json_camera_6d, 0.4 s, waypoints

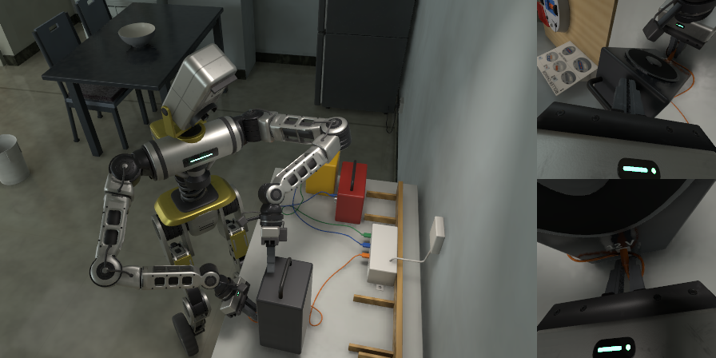R -36 424 1381, 67 65 35, -25 64 -72, 10. L 7 251 1239, 0 100 1, 8 -1 100, 3. Base. Camera 1274, -3 -75 -66
{"right": {"position": [-0.036, 0.424, 1.381], "rotation": [0.696, -0.402, -0.595, -0.247, 0.645, -0.724], "gripper": 0.010}, "left": {"position": [0.007, 0.251, 1.239], "rotation": [-0.997, -0.004, 0.079, 0.079, -0.008, 0.997], "gripper": 0.003}, "base": [0.000, 0.000, 0.000]}

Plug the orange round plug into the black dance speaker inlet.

{"right": {"position": [-0.037, 0.426, 1.380], "rotation": [0.693, -0.405, -0.597, -0.244, 0.648, -0.722], "gripper": 0.000}, "left": {"position": [0.008, 0.259, 1.241], "rotation": [-0.997, -0.005, 0.078, 0.078, -0.025, 0.997], "gripper": 0.007}, "base": [0.000, 0.000, -0.001]}
